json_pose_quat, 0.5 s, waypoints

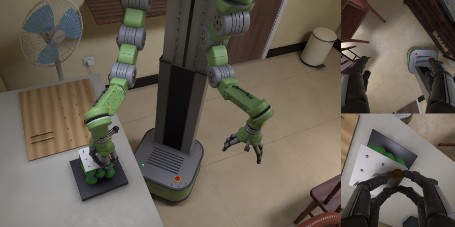R 607 -88 977, 0 0 -100, 20 98 0, 19, tips 17 -18 146, 18 17 146, -18 5 142, -18 -6 142. L 334 412 987, 0 0 -100, 0 -100 0, 126, tips 18 74 147, 18 -74 147, -18 -74 147, -18 74 147. Base. Camera 1144 317 1993, -65 -19 -74, -37 93 8
{"right": {"position": [0.607, -0.088, 0.977], "rotation": [0.001, 0.099, 0.995, 0.001], "gripper": 0.019, "thumb": [0.017, -0.018, 0.146], "index": [0.018, 0.017, 0.146], "middle": [-0.018, 0.005, 0.142], "ring": [-0.018, -0.006, 0.142]}, "left": {"position": [0.334, 0.412, 0.987], "rotation": [0.000, -1.000, 0.000, 0.001], "gripper": 0.126, "thumb": [0.018, 0.074, 0.147], "index": [0.018, -0.074, 0.147], "middle": [-0.018, -0.074, 0.147], "ring": [-0.018, 0.074, 0.147]}, "base": [0.000, 0.000, 0.000]}

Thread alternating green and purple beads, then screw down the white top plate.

{"right": {"position": [0.607, -0.088, 0.978], "rotation": [0.000, 0.102, 0.995, 0.001], "gripper": 0.029, "thumb": [0.018, -0.022, 0.146], "index": [0.018, 0.022, 0.147], "middle": [-0.018, 0.016, 0.144], "ring": [-0.018, -0.017, 0.145]}, "left": {"rotation": [0.001, -1.000, 0.000, 0.001]}}
